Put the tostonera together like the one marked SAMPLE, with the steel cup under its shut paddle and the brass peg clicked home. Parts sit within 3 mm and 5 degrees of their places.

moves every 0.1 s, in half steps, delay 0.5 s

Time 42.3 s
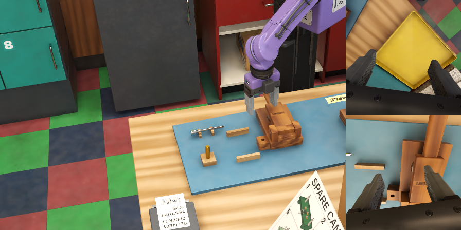C539 R542783593501600500590500544072e600684636 L675741629500600500576500565094e685684712

R428502492500452500500
R428502492498452500464
R428502494498452502500
R428502494498452502500
R428502494500452502500
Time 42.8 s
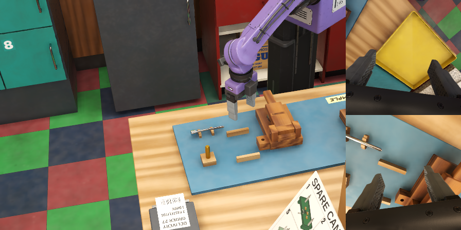C539 R527784591500600500568500573072e587684631 L675741629500600500576500565094e685684713

R430502492500452500500
R428504492500452500500e440520492
R428504492500454500500
R428502492498454502500
R430502494498454502500
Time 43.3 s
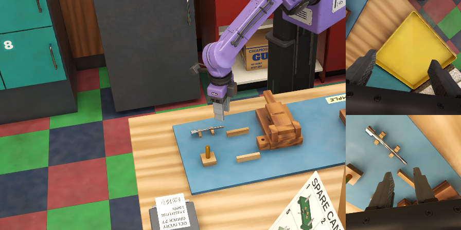C539 R512785590500600500539500592036e573686629 L675741629500600500576500565094e685684712

R440506494498456502500
R452512497500462502500
R468522497500472500500
R480526497500484500500
R492522498
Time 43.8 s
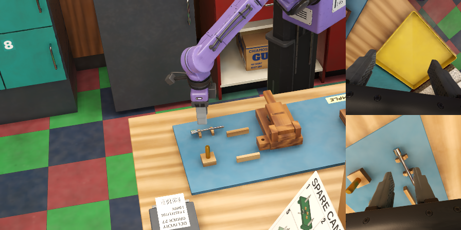C539 R496785588501600500505500600036e559690628 L675741629500600500576500565094e685684712

hold
R500502500498498502500
hold
hold
R500500500500500500500
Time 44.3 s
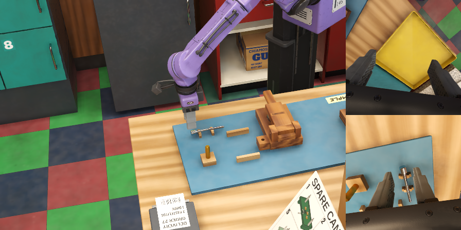C539 R488789587501600500483500598036e550694628 L675741629500600500576500565094e685684712

R500506500
R500518500
R500530500
R500540500
R498542500
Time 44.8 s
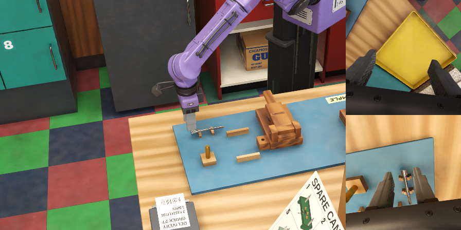C539 R488790587500600500481500598036e549695628 L675741629500600500576500565094e685684712

R498540500
R500530500
hold
hold
hold
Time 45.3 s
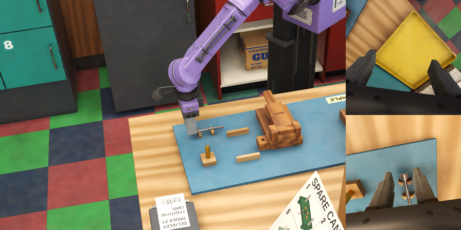C539 R488795587500600500482500598036e548697627 L675741629500600500576500565094e685684712

hold
R500500500500500500464
hold
hold
hold
hold
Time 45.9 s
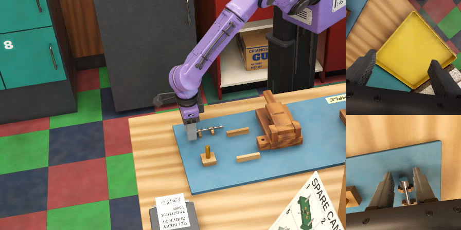C539 R488800587500600500481500598036e546699626 L675741629500600500576500565094e685684712

hold
R500486500
R504470498e514488500
R518454485
R541448469
R568458446
R588474429500502500500
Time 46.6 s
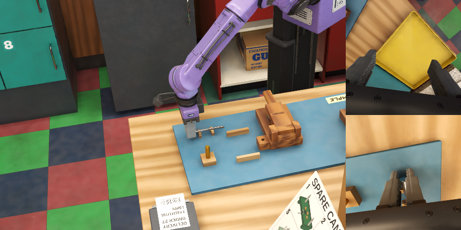C539 R488800587500600500481500598015e546699626 L675741629500600500576500565094e685684712

R601486417e557500478
R603492417
R594498435
R581504456500502498500
R565504482
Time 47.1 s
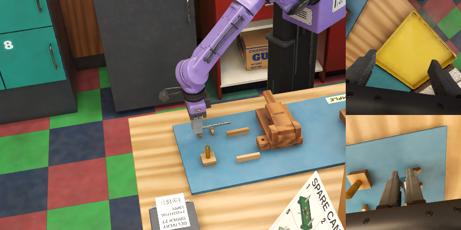C539 R495791581500600500482500598015e552695626 L675741629500600500576500565094e685684712

R548504495
R528500503
R514500502
hold
hold
